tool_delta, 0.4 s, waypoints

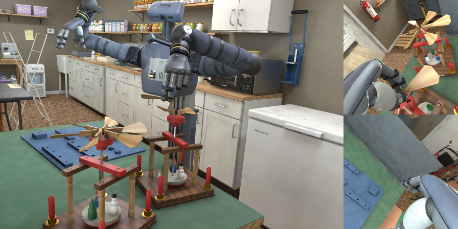R -461 54 1428, 0 100 0, -66 0 -75, 96, tips 15 -12 123, 21 106 124, 4 106 125, -13 107 122, -28 104 102. L -4 167 887, -10 99 -7, 3 8 100, 0, tips 15 -41 124, 23 -56 125, 6 -55 125, -10 -42 56, -22 -41 51. Base. Camera 466, 1 24 97, 100 -5 0

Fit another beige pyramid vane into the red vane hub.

R500499500 L498500517501499498499t502485494i499506497m500507497r500500500l501500500 B500500500
